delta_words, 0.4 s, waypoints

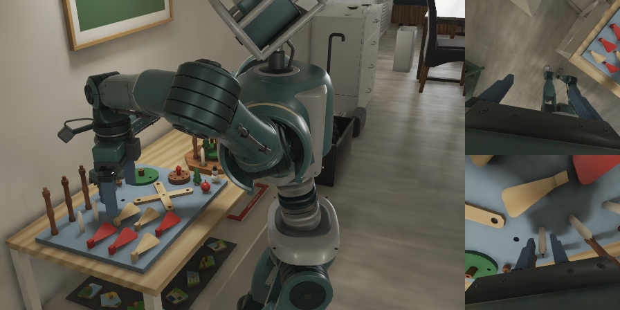R -435 785 1364, -12 99 8, -57 0 -82, 31. L -229 455 806, 0 100 0, 9 0 100, 110. Base. Camera 1613, -1 42 91, 100 3 0

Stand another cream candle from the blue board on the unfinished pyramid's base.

R up 1 close 31 L right 0 B500500500
